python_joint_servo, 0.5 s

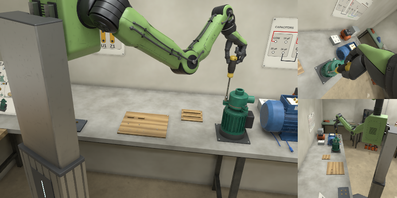R joints 45 24 82 -103 19, 610 -396 385, -17 -4 -98, 81 -58 -12, 26, tips 15 26 124, 24 66 125, 5 67 124, -10 41 59. Torso joints 924. Base. Camera -530 -760 767, 72 52 -46, 60 -80 2
arm.servo_j([0.790, 0.424, 1.423, -1.793, 0.330])
arm.gripper.move(0.026)
arm.move_thumb(0.015, 0.026, 0.124)
arm.move_index(0.024, 0.066, 0.125)
arm.move_middle(0.005, 0.067, 0.124)
arm.move_ring(-0.010, 0.041, 0.059)
torso.move(0.924)
base.move(0.000, 0.000, 0.000)

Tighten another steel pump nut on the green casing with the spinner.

arm.servo_j([0.616, 0.476, 1.651, -1.784, 1.333])
arm.gripper.move(0.011)
arm.move_thumb(0.017, 0.046, 0.118)
arm.move_index(0.023, 0.058, 0.123)
arm.move_middle(0.006, 0.059, 0.122)
arm.move_ring(-0.010, 0.042, 0.057)
